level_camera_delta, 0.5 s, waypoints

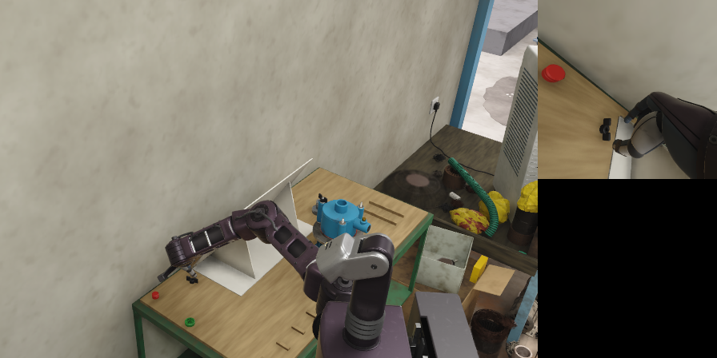R -177 1172 1299, 39 90 20, -47 1 88, 19, tips 12 17 104, 13 61 106, 6 37 62, -8 34 55, -18 33 50. Base. Camera 1238, 2 54 84, 100 -5 0

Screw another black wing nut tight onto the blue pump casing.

R500540506500500500498t500503500i500497500m500500500r500500500l500500500
